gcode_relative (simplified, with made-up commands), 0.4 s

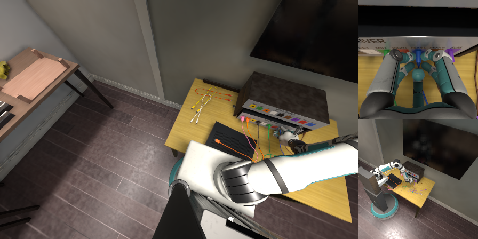R 529 -368 811, 72 2 -70, -55 -60 -58, 23, tips 0 -22 147, 21 -7 147, 10 12 144, 12 -17 93, -16 -6 145. Base. Camera -2 207 1638, 39 16 -91, 37 -93 0

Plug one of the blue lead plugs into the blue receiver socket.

G91 G1 X-3.9 Y2.4 Z7.0 A-0.2 B0.0 C0.7 S23.5
M100 (middle) 0.3 0.4 2.5
M100 (little) -0.4 -0.3 1.5
